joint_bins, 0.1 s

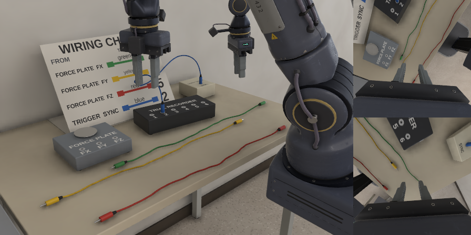R joints 7 46 33 84 -47 73 -19, 519 -136 153, -4 -6 -100, 86 -51 0, 34. L joints 19 18 18 96 -27 68 -60, 448 300 230, 0 -1 -100, -92 -38 0, 34. Torso joints 506. Base. Camera -212 768 488, 70 -59 -40, -65 -76 -1

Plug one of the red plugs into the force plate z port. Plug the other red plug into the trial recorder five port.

121 128 126 133 125 136 129 80 127 125 126 134 117 129 126 78 128 128 128 128
